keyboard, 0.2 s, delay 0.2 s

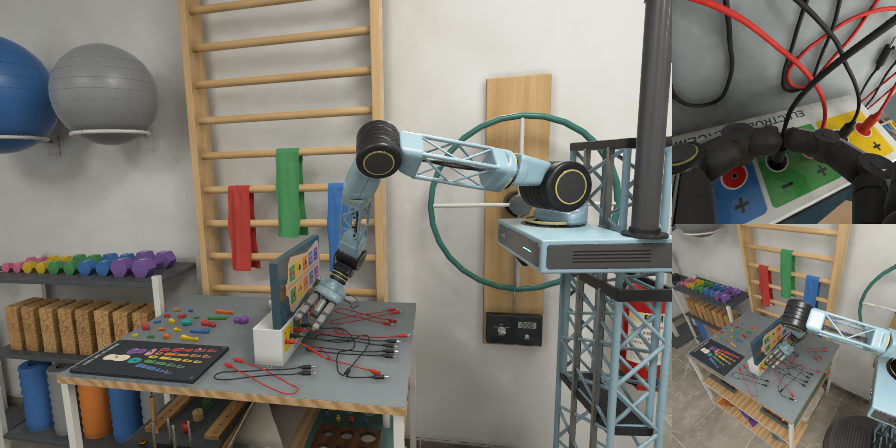R -104 537 1315, -52 79 -32, -8 -42 -90, 0, tips 0 -14 158, 30 120 161, 0 10 160, -30 120 161. Camera 1394, -1 15 99, 100 4 0

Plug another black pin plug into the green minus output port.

> a5 r1 w1 x1 index 0 -4 3 ring 0 -4 3
